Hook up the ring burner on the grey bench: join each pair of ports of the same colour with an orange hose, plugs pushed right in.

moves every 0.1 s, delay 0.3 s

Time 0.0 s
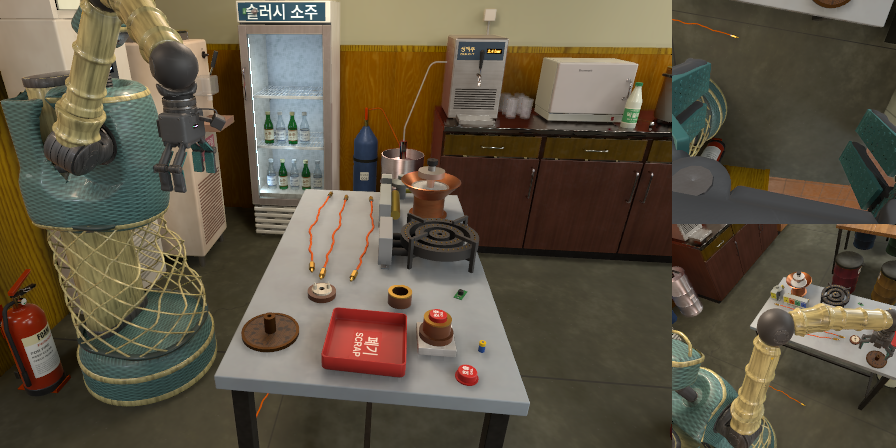C525 R421575480500600500474500403112e357480576

hold
B500500505
B500500519
R501500502 B500500536
R503500503 B500500551
R502499503 B500500560
B500500562
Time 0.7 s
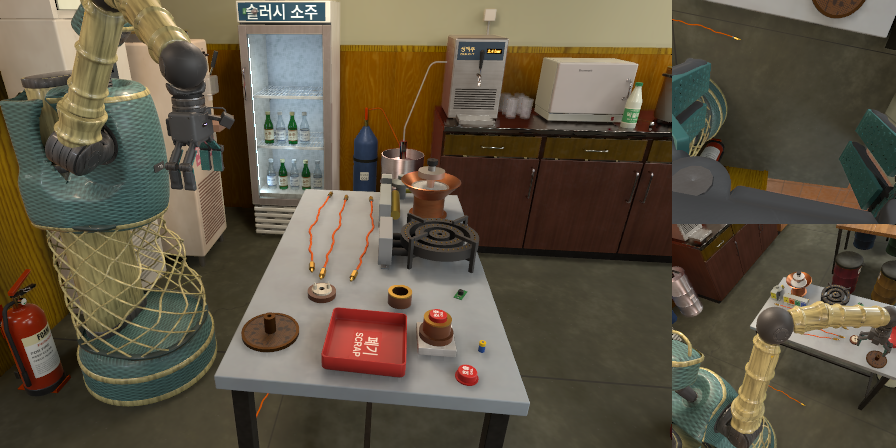C525 R430575487501600500479500402112e361480579

R500499501 B500500558
B500500549
R499500499 B500500535
B500500517
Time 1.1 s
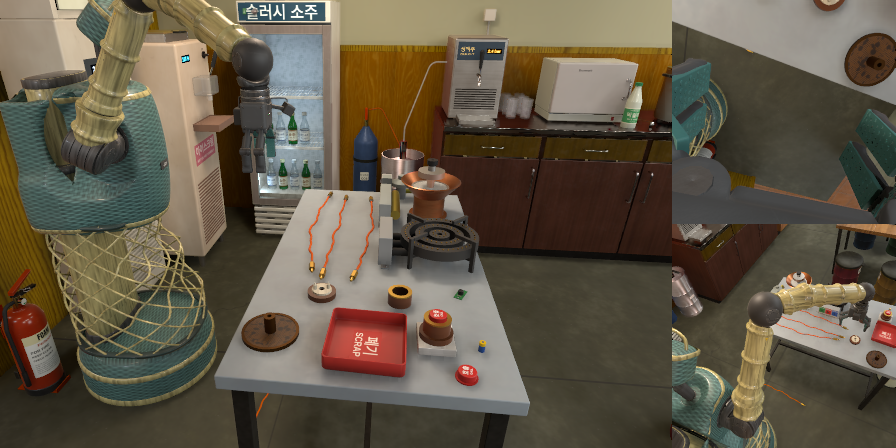C525 R460575516500600500497500400112e375481593

R498499498
R498499497
hold
R500500501
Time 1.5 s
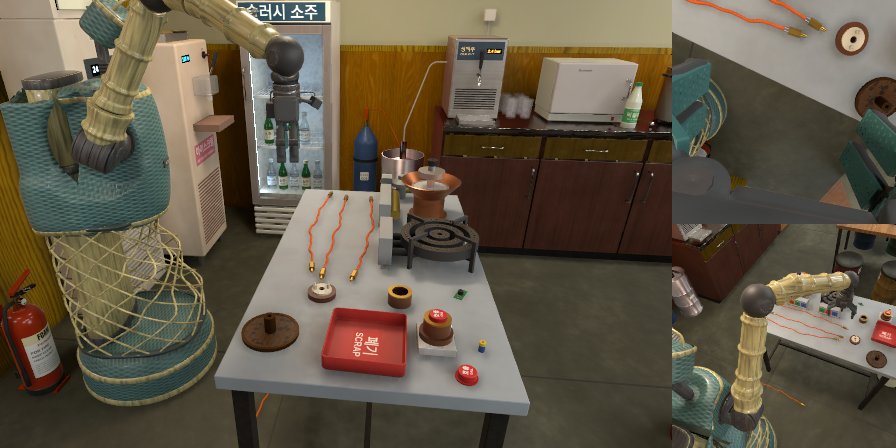C525 R469575527500600500504500400112e379481599

hold
hold
R503505500500501500500
R508511499500502500500
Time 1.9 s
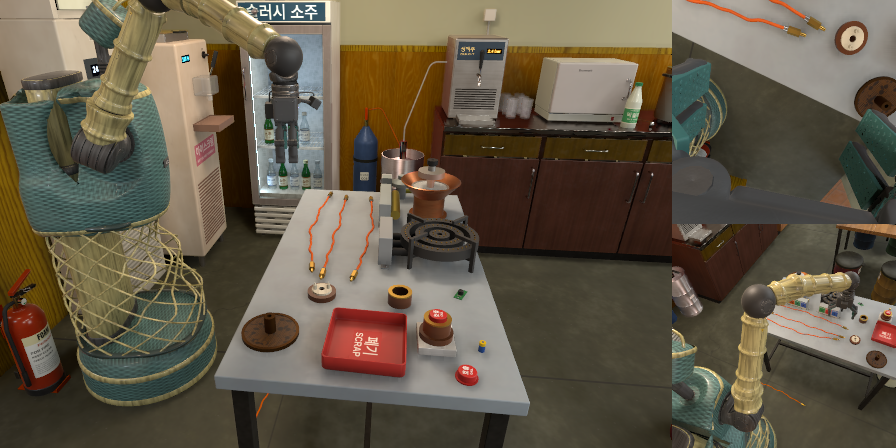C525 R468575526500600500504500400112e379480598

R513518498500507500500
R517523498500513500500
R517523499500517500500
R514520499500518500500
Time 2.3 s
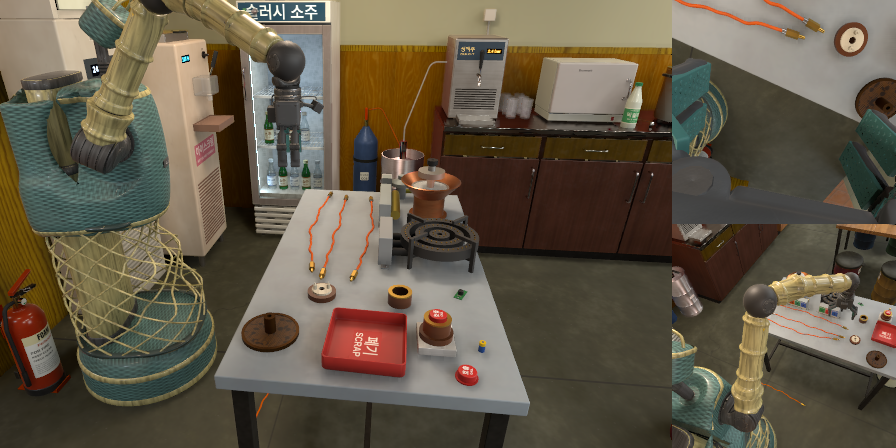C525 R471578526500600500501500400112e381482598

R512517499500518500500
R512517498499518499500
R513518498499518500500e521517509
R513518499500518500500e521518507
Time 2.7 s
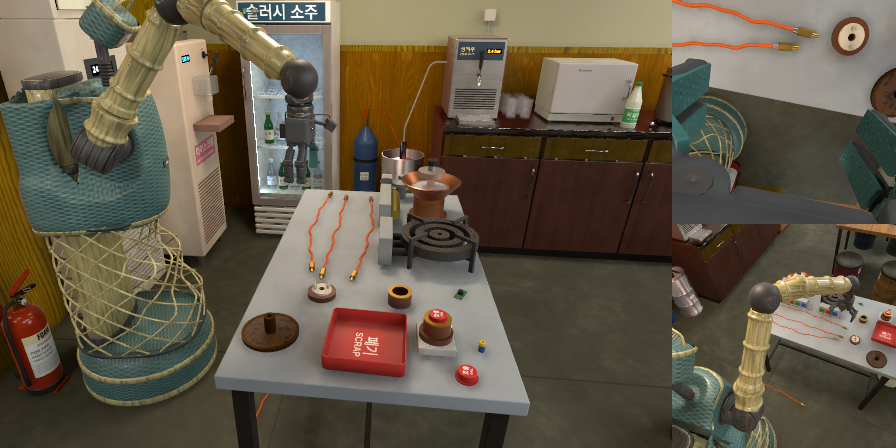C525 R478589525500600500472500404112e393490599

R513518499500518500500e519518505
R512518498500518499470e518517505
R512518499500518499500
R513517499500518500460
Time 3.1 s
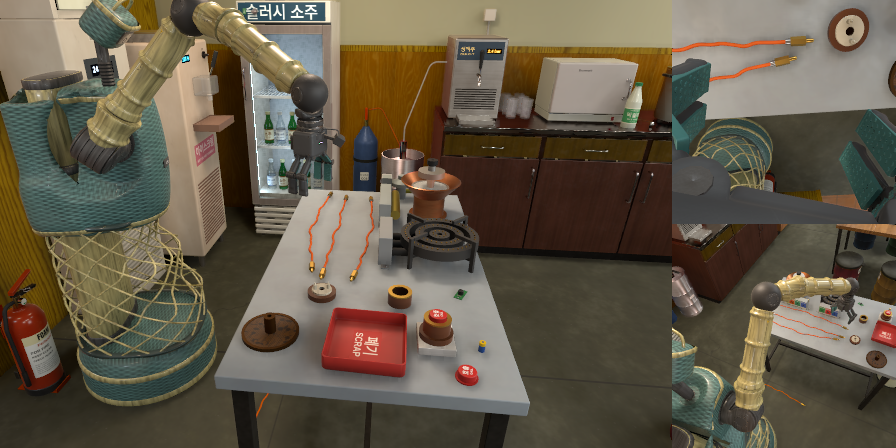C525 R483596524500600500449500414112e400496601

R513517498500518500460
R512518498500518500462
R512518499500518500500
R513518499499518500500
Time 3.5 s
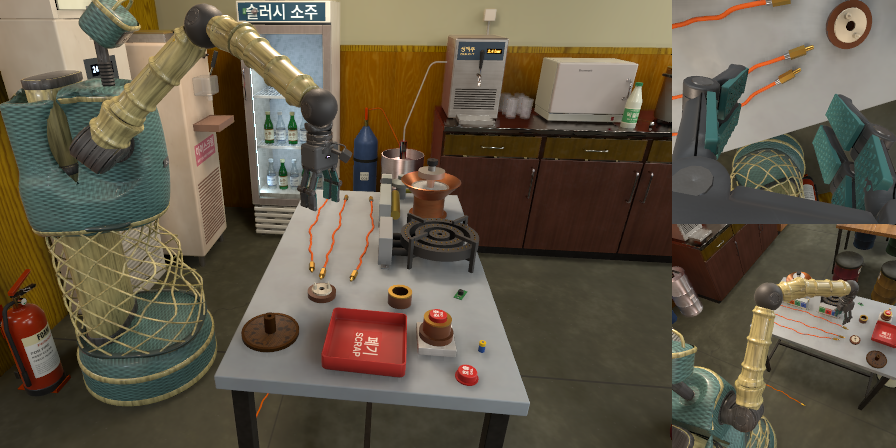C525 R489605523500600500425500434057e409506603

R513518498499518500500
R512518499500518499500e515521503
R512518498500518499500
R513517498500518500500
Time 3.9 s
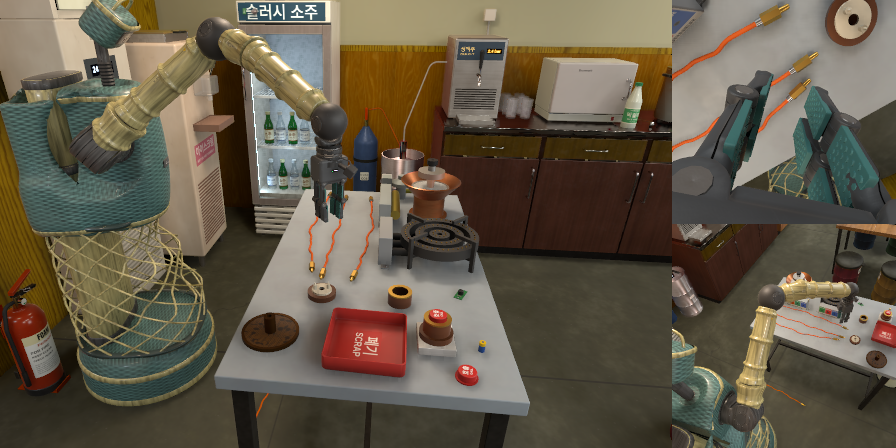C525 R495613522499600500410499457031e416514603

R512517499500518500500
R512518499500518500500
R512518499500518500500
R512518499500518499500
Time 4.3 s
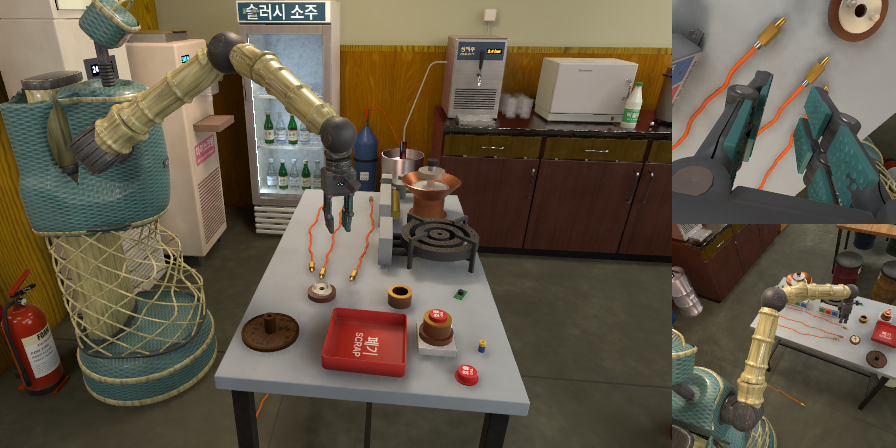C525 R501621521500600500401500484031e423524604

R512519498500518499500
R513520498500518500500e512524500
R514526499499515500500e514527499
R515529499499512500500e512526496
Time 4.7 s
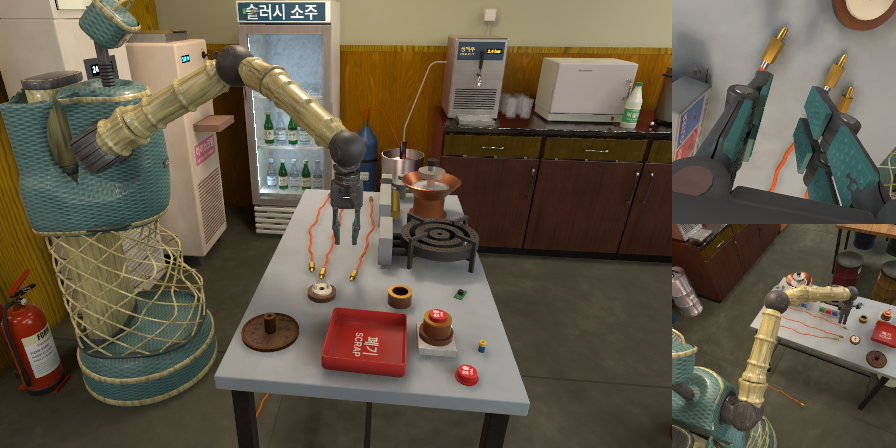C525 R506629520500600500401500511031e428532602

R510524499500507500500e509521495
R506515499
R503506500500500499500
hold
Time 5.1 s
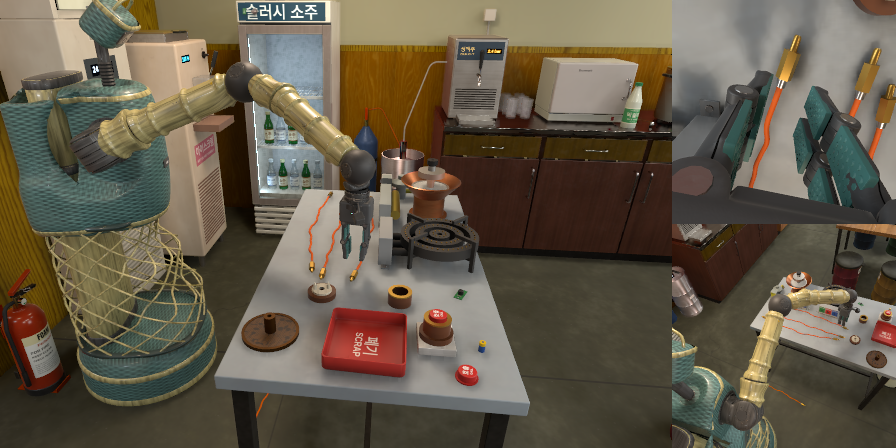C525 R511640519499600500404499529031e432541601

R499500500
hold
R499500500
R498502498
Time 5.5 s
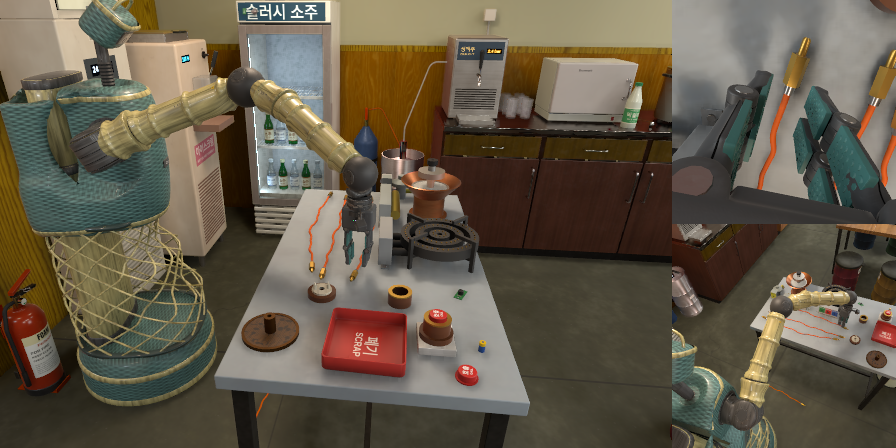C525 R513643519500600500404500530031e433545600

R496506497500501500500
R496513496500502500500
R497518497
R498516498
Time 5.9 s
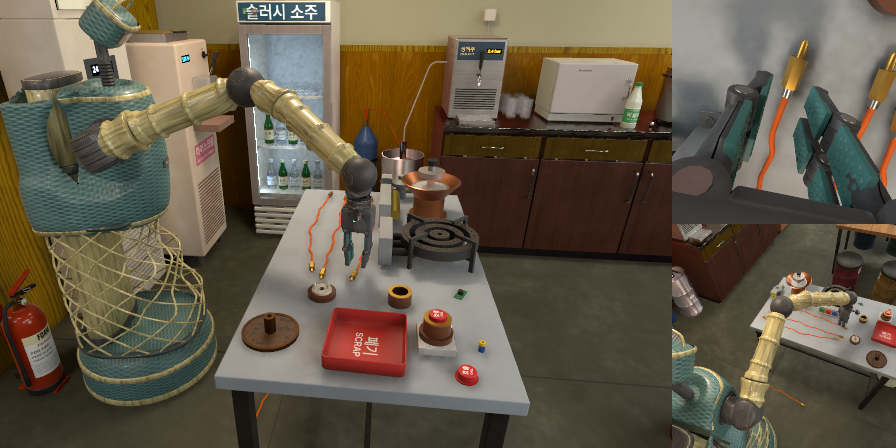C525 R512643518500600500405500530031e433545600

R500511500
hold
hold
R500499501500500500469
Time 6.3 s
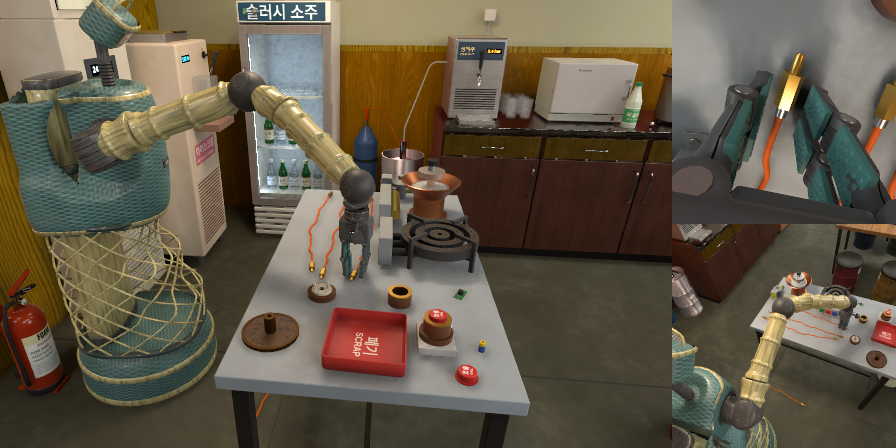C525 R511650516500600500405500531031e434548599

hold
hold
hold
hold
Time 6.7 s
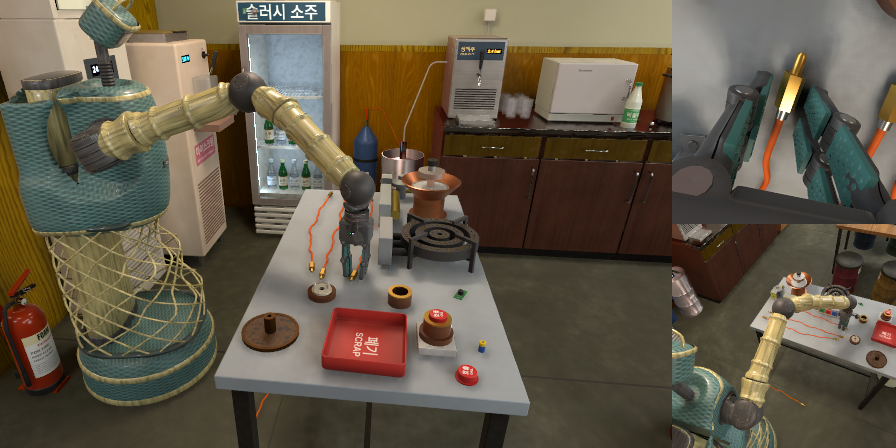C525 R511651517500600500405500531016e435548598

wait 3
R500499501
hold
hold
R499499501
hold
R500498501
R500492501
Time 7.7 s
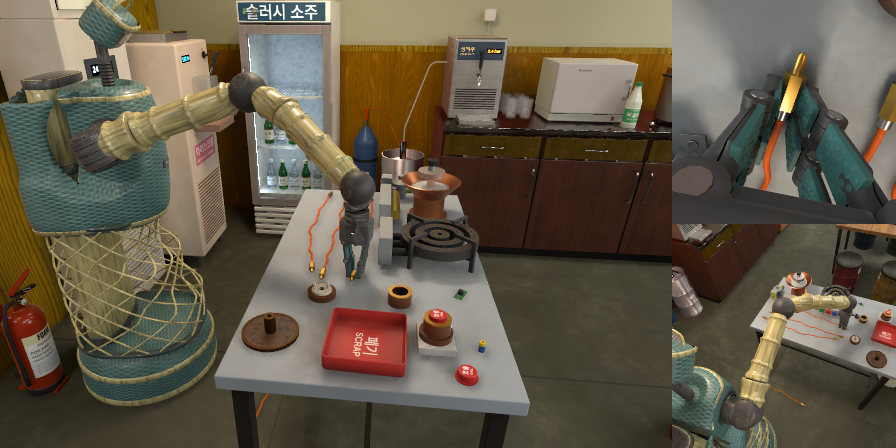C525 R511651517500600500405500531015e435548598

R499484501
R497471505e495486509
R496462509500497500500
R496462510500490500500
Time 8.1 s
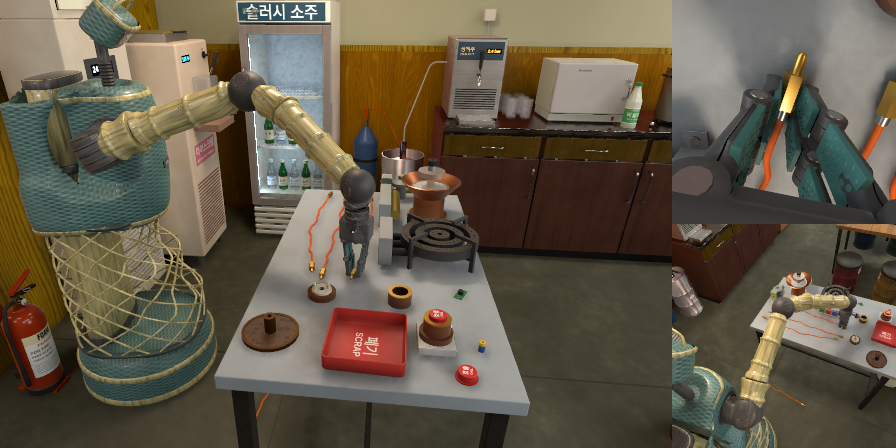C525 R511649517500600500405500531015e434547599

R496468509500484500500
R497475508500482500500
R498479507500482500500
R498480508500481500500e493487503
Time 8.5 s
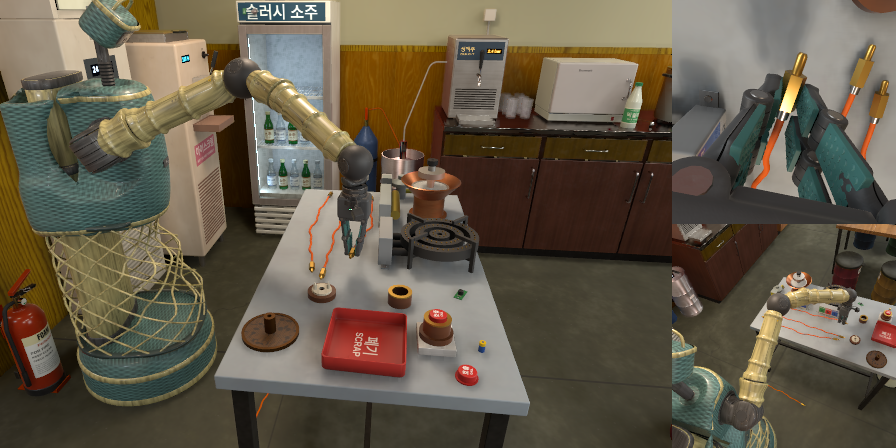C525 R510634521500600500402500521015e431539603

R498480508500481501500
R499481510500481501500
R500482511500481500500
R501483513500481500500
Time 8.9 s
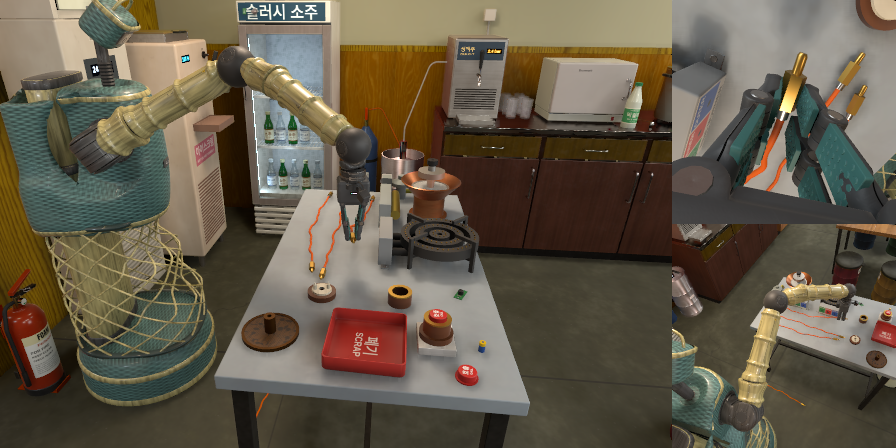C525 R509624524500600500401500489015e426530605

R502484515500481500500
R503486516500481500500
R504489517501481500500
R506492518501482500500e496494505
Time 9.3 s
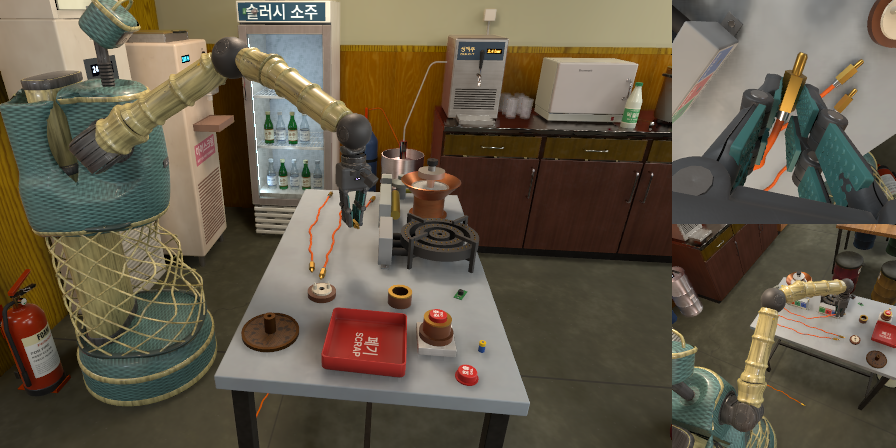C525 R509617530500600500408500461015e423523606

R507495519500482500500e498497507
R508498520500481500500e498498506
R508499519500481500500
R507502518500481500500
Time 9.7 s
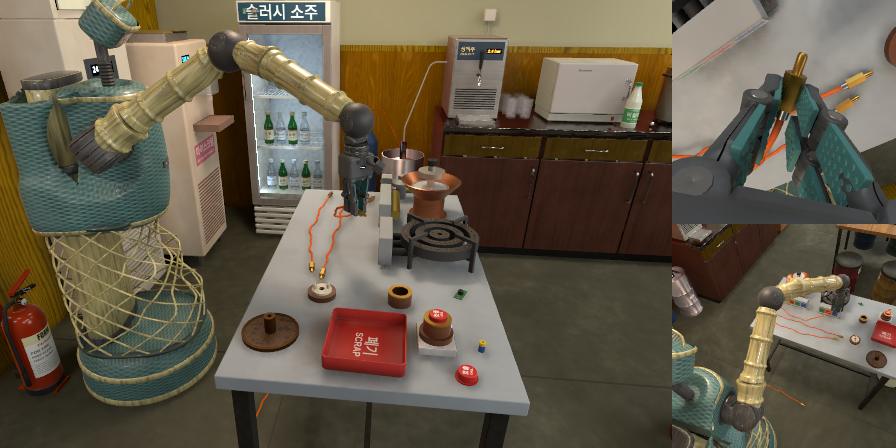C525 R512613537500600500423500437015e421520608

R506505518501481500500
R505509517501481500500
R504512515500481499500
R502516511500482499500
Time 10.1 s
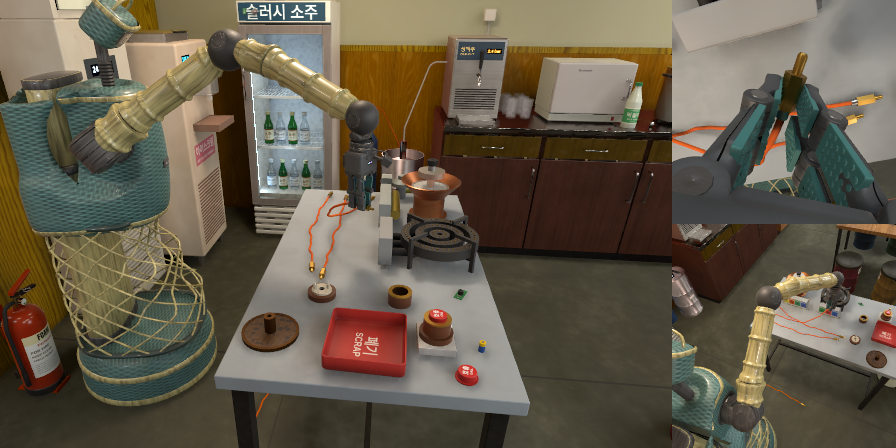C525 R515614545500600500441500419015e420520609

R500519507500482500500
R498524503500482500500
R496528500500483500500e504505495
R494533499500488500500e506509496
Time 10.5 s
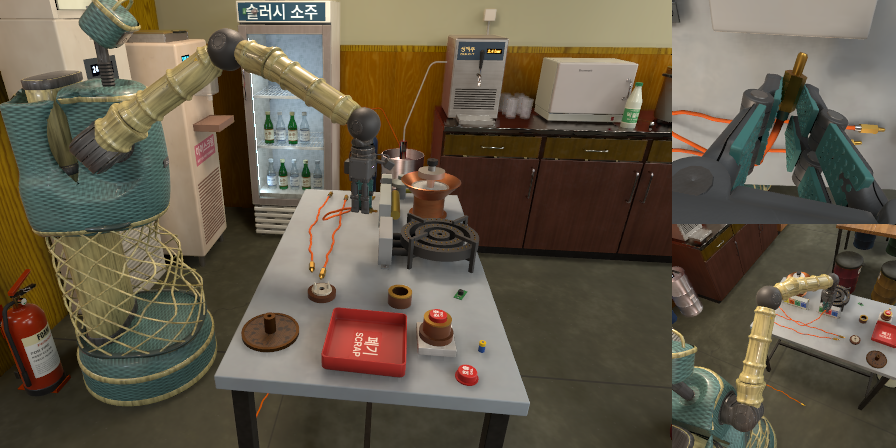C525 R517621551500600500470500405015e420520608

R494535498500495500500e507511496
R497528498
R500517499
R501507500
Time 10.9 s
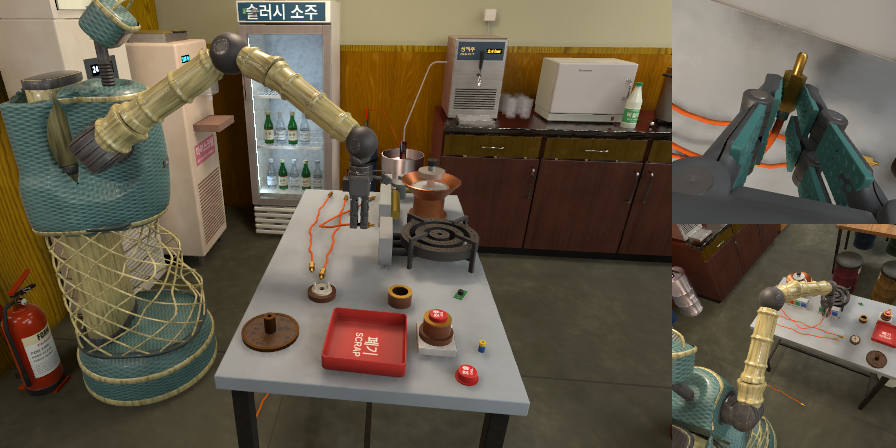C525 R515636550500600500487500401015e423524606

hold
hold
hold
hold
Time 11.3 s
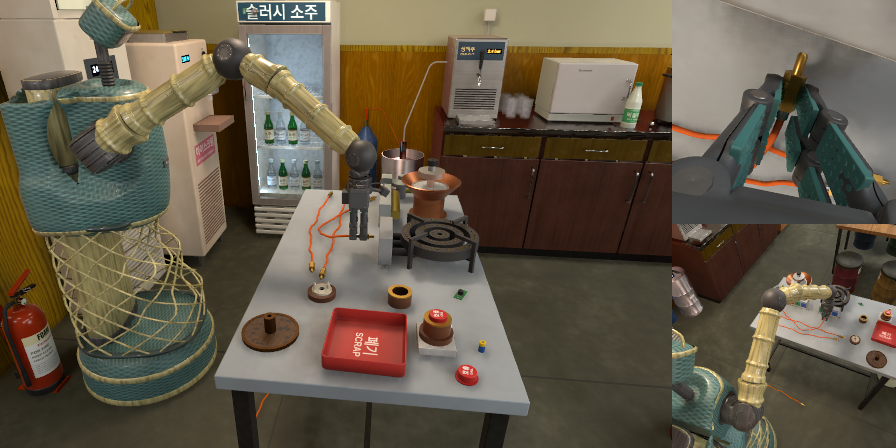C525 R515640550500600500487500401015e424526605

hold
R501499499
R503500498
R505500498
R506500499
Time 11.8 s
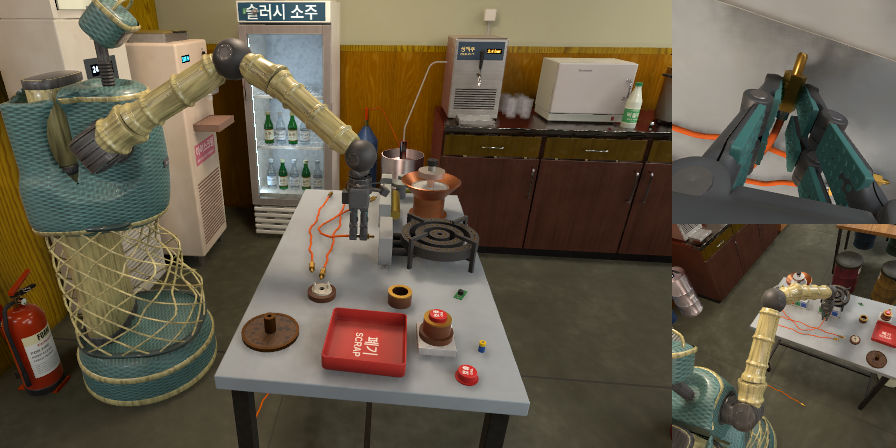C525 R515640550500600500487500401015e424526605

R507499500
R507499500
R509499500
R511499499500499499500
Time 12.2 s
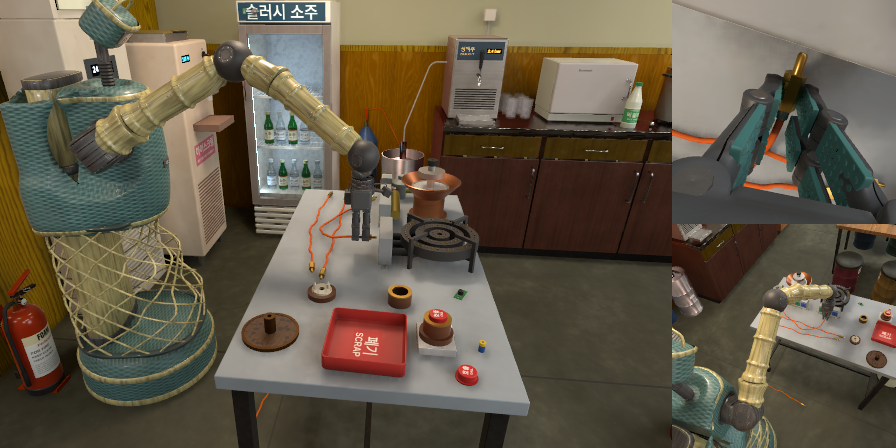C525 R517640549500600500487500401015e425528604

R516500498499499497500
R521500499499500496500
R522499499
R519499500
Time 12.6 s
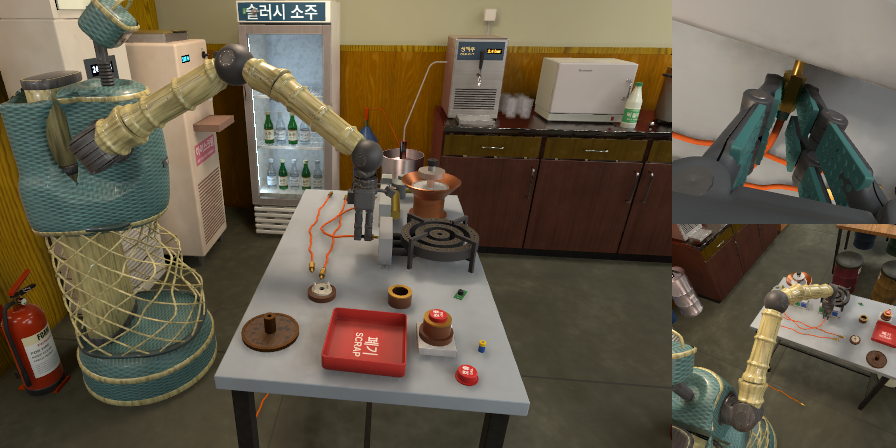C525 R518640549498600501488501401015e426530602

R519499499
R519499499499499494500
hold
R503503500500500501500 B500500500
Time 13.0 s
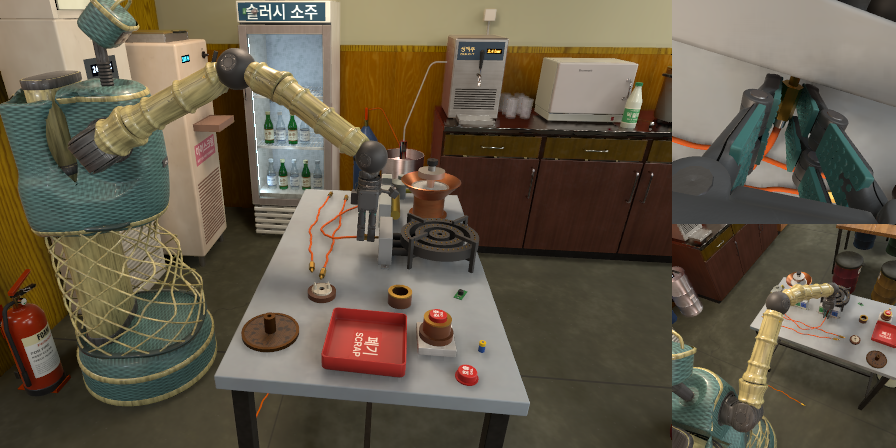C525 R520640548497600501487500401015e428533601

hold
R503503500500500499500
R500500500
R500500499
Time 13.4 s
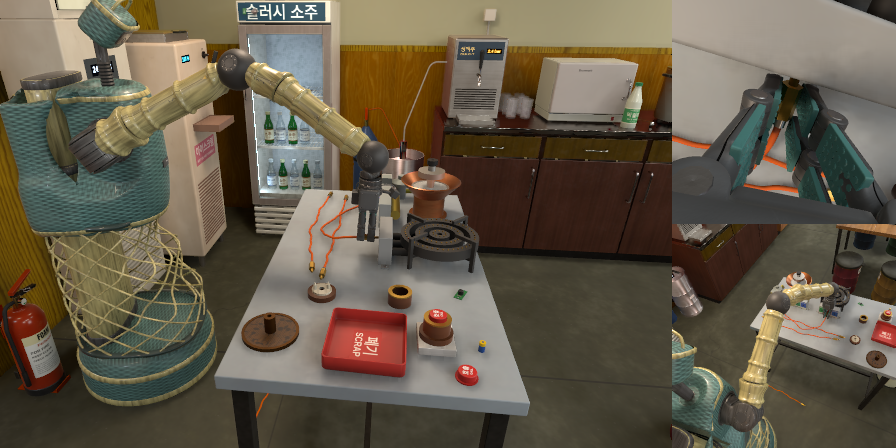C525 R521641548495600501487500401015e428533601

hold
R500499499500500498500
R501499499499500496500
R500499499
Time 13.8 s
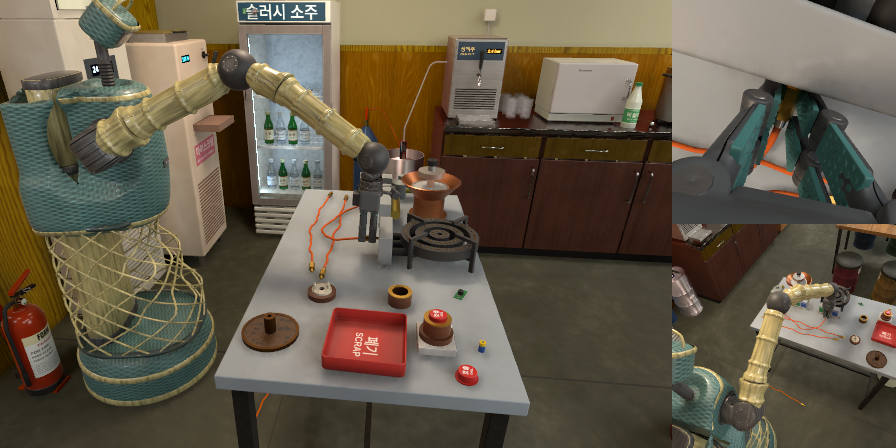C525 R521641548497600501488500401015e428533601

hold
R499498500
hold
hold
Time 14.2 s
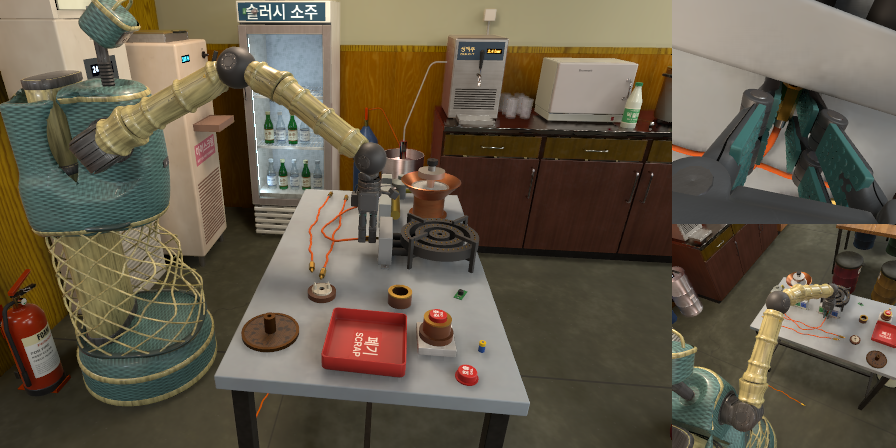C525 R521642548500600500488500401015e427531601

hold
R499498499500500500510
hold
R499499500
hold
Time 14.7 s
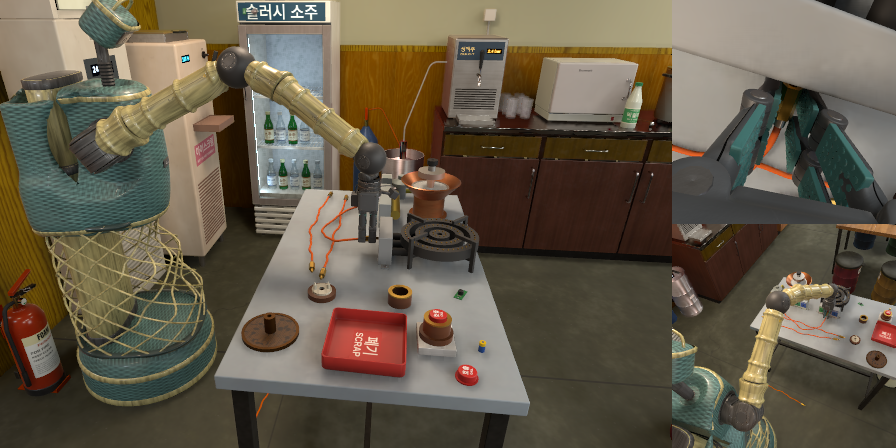C525 R521642548500600500488500401016e427531601

R498500501
R491499501
R484499502
R482498503
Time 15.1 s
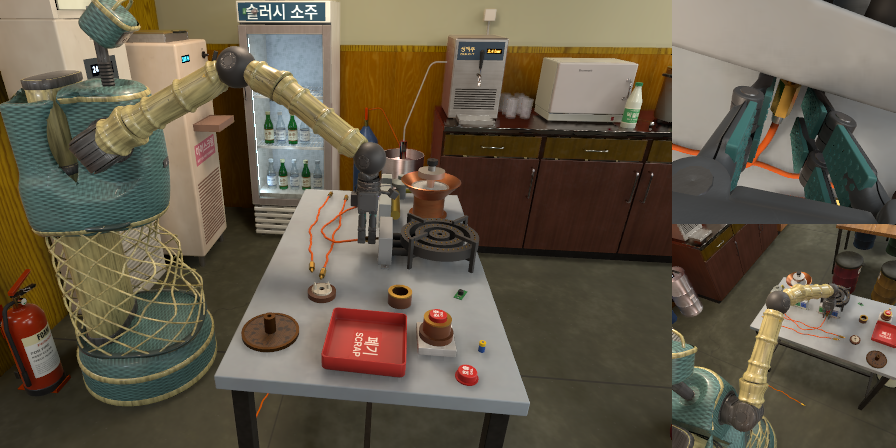C525 R521642548500600500488500401025e427531601

R482499503
R489500501
R496500500500500500500
hold
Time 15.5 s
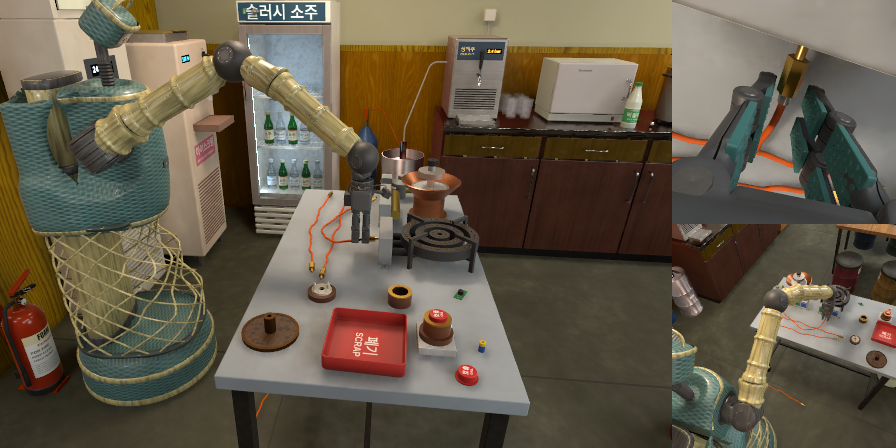C525 R515641549500600500488500401025e424526603

R500500501500500500486
hold
hold
hold
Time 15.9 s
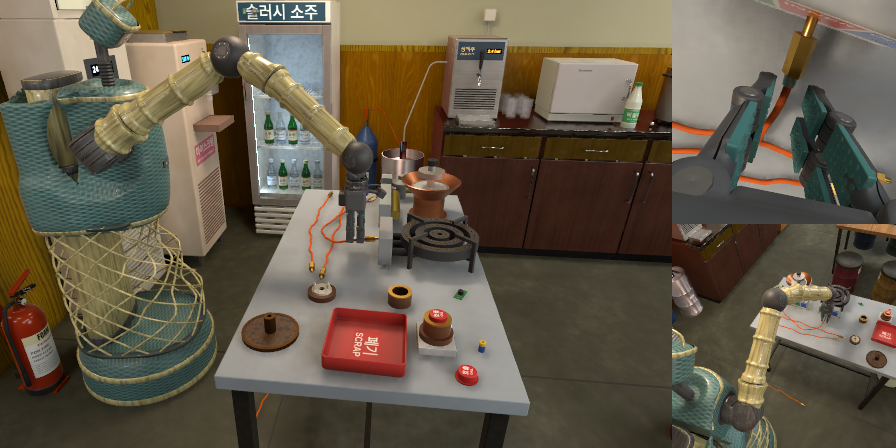C525 R513641549500600500488500401025e423524604

R501499500
R505499500
R510500499
R512500499500500499500
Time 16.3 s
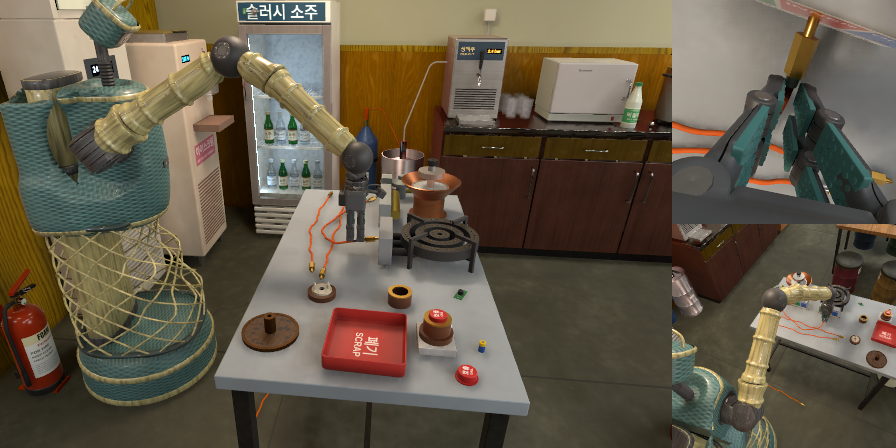C525 R513642549500600500488500401011e423524604

R515500498e504508500
R518500498499500497500
R520500497
R520500497
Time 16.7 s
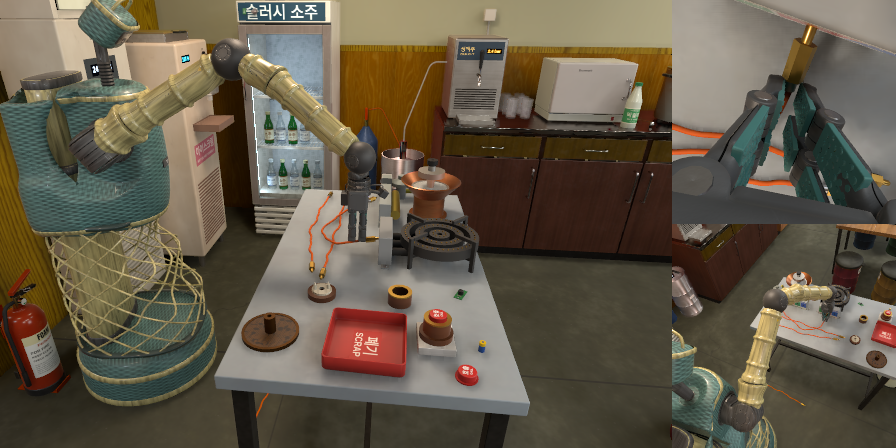C525 R514641549499600501488501401012e424526603

R503504499500500500500 B500500500
R503504500500500500500
hold
hold
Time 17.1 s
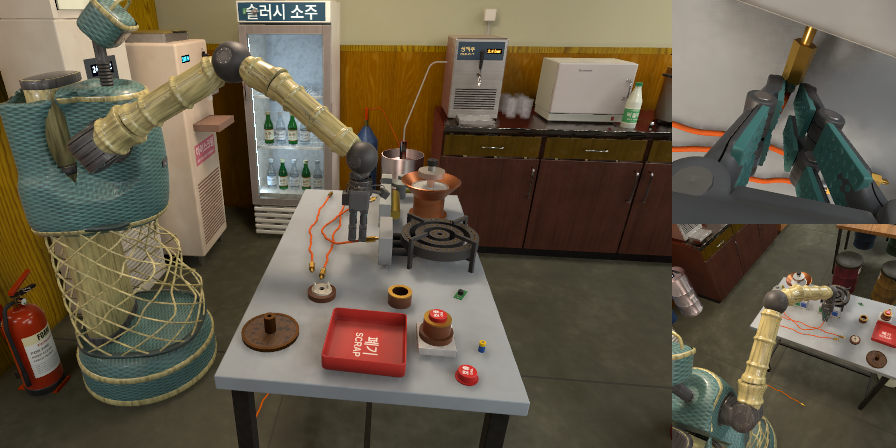C525 R514641549497600501489501401012e425528603

hold
hold
R502501500
hold
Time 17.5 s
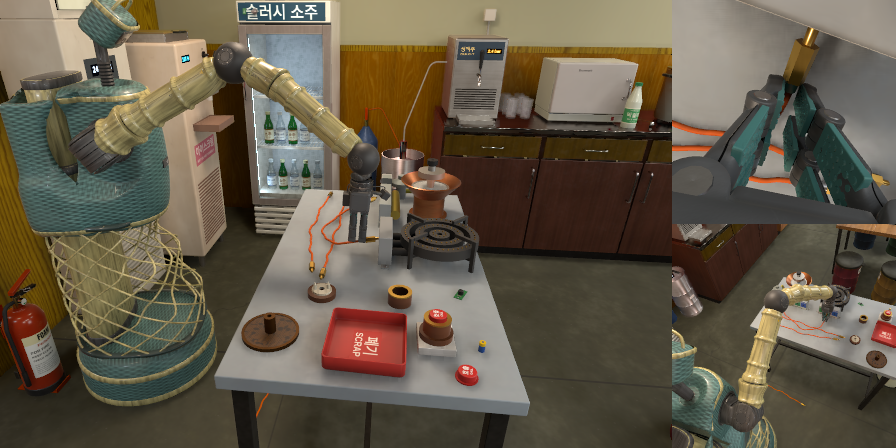C525 R514642549496600502489501401012e425528602

R500500500
R499500500
hold
R499499500499501498500
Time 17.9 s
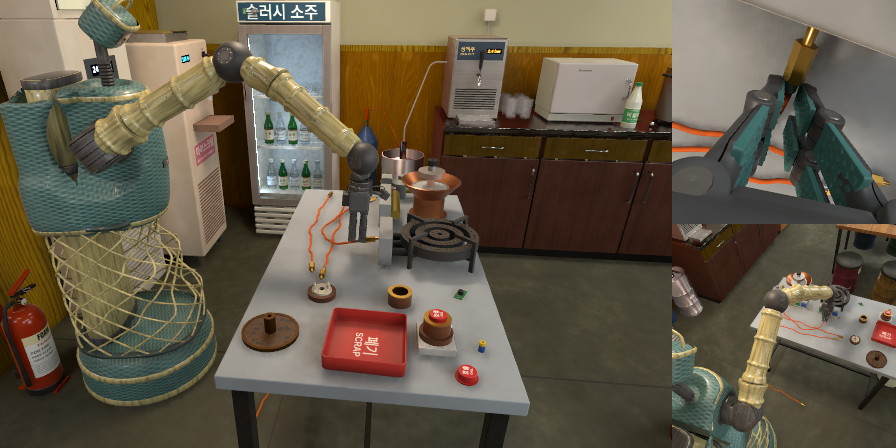C525 R514642549496600501489501401012e425528603

R499499500499501496500
R499499500499501497500
hold
hold
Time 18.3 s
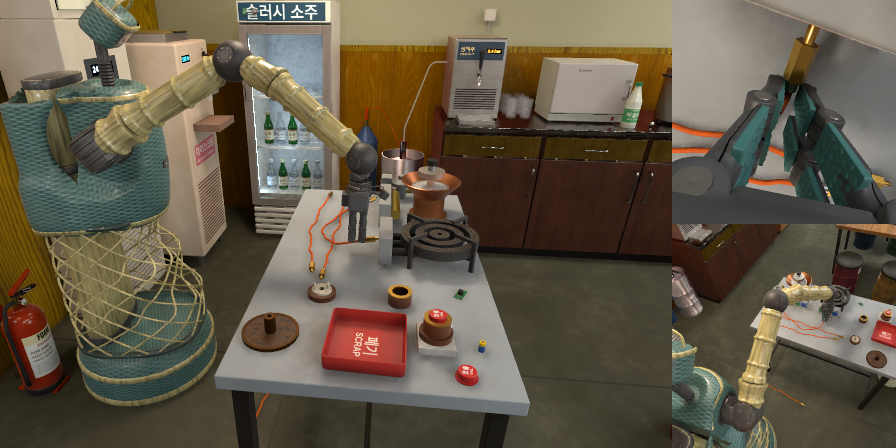C525 R514642549499600501488500401012e424526603

hold
hold
hold
R499500499
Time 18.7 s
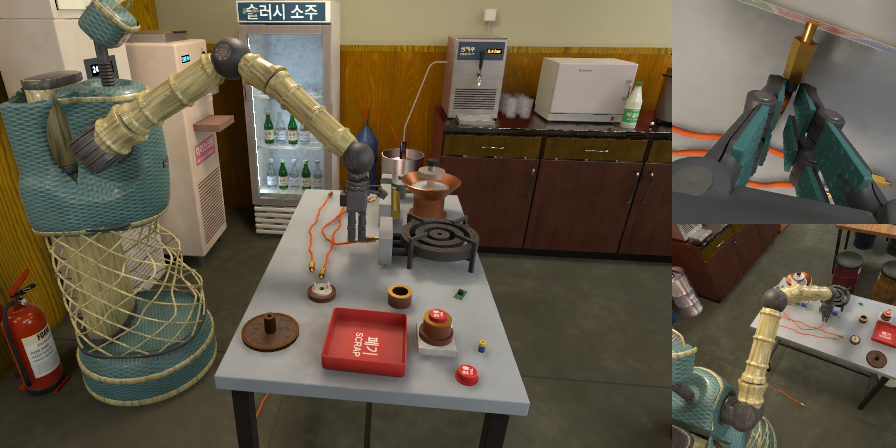C525 R514642549500600500487500401012e423525604

hold
hold
R500500500500500500513
hold
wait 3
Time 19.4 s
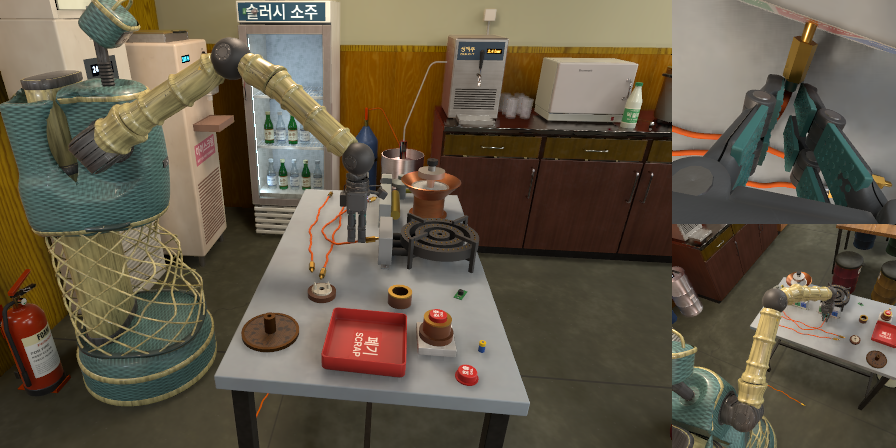C525 R514642549501600500487500401025e423525603

R502500500499500498500
R506501499499500495500
R510502500499500490500
R511502500499500488500
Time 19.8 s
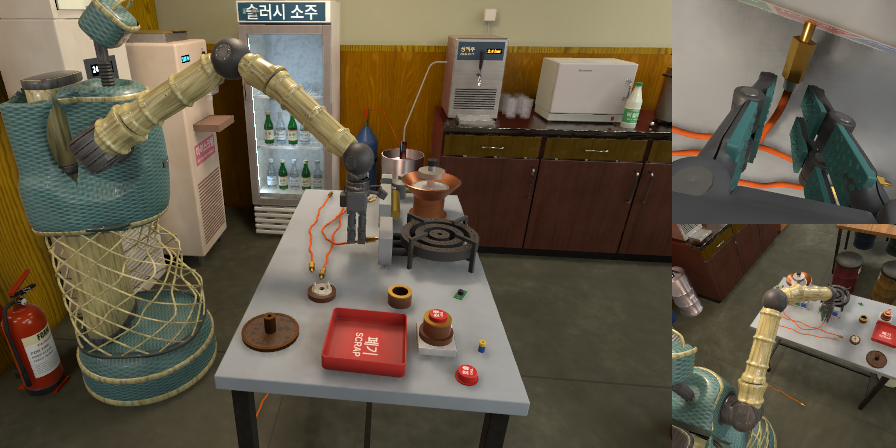C525 R514642549502600500487500401025e423525604

R509501499499500490500
R507501499500500494500
R503501500500500497500
R501500500
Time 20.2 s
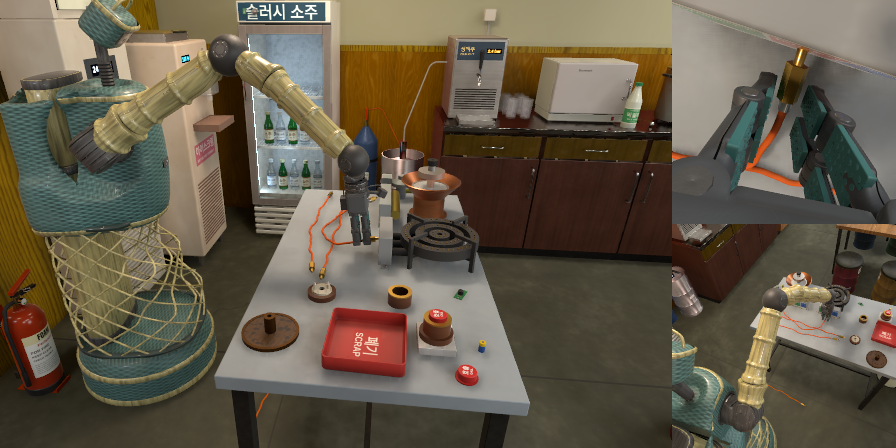C525 R518643548516599498488500401025e421522602

hold
R500499500500500500475
hold
R499500500
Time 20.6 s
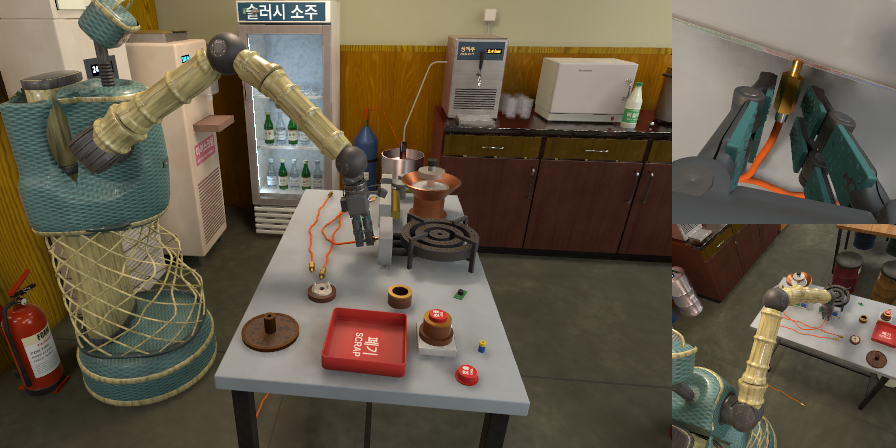C525 R519643548519598498488500401025e421522601

hold
hold
hold
R499498500500501505500
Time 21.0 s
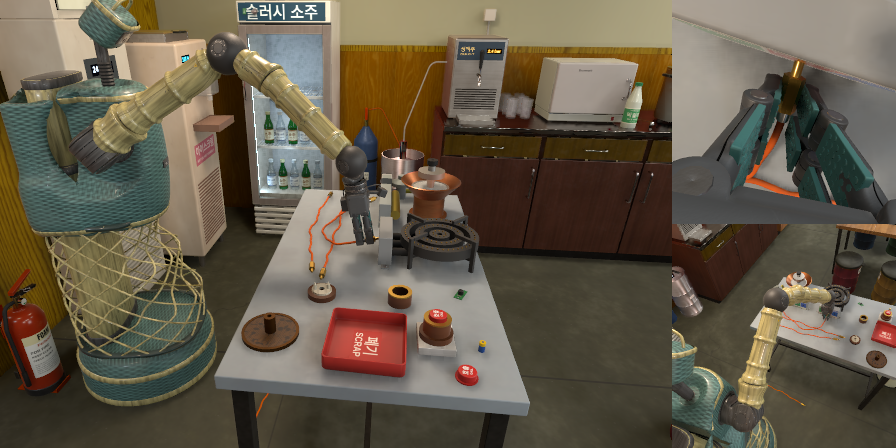C525 R519643548519598498488500401015e421522601

R499496500501501510500
R500495500501501512500
R501496500501501511500e511519503
R503497499500501507500
R504499499
